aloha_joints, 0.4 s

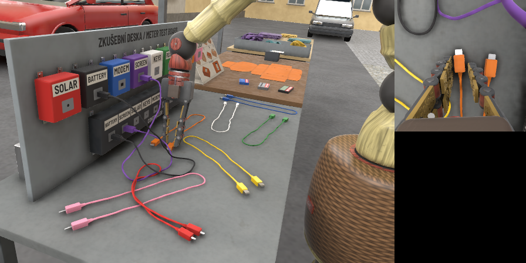R joints 11 22 33 80 18 47 -105, 643 -57 30, 3 22 -97, 99 -15 0, 26. Torso joints 107. Base. Camera 539 814 435, 3 -92 -39, -99 -7 8
[0.196, 0.377, 0.569, 1.402, 0.313, 0.828, -1.830, 0.20, 0.107, 0.000, 0.000, 0.000]

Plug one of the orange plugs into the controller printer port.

[0.196, 0.385, 0.575, 1.400, 0.317, 0.814, -1.835, 0.19, 0.107, 0.000, 0.000, 0.000]
